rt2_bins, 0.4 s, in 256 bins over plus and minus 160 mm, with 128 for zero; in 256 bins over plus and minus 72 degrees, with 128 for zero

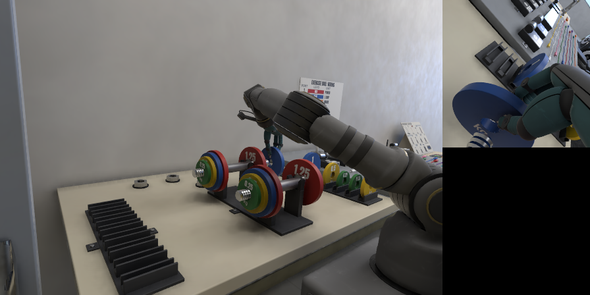R 545 -106 131, 0 0 -100, 1 -100 0, 9, tips 13 29 104, 20 50 105, 6 50 106. Base. Camera -78 557 301, 80 -57 -18, -57 -82 4

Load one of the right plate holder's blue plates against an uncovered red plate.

0 127 139 128 127 128 128 255 128 128 128 128 128 128 128 128 128 128 128 128
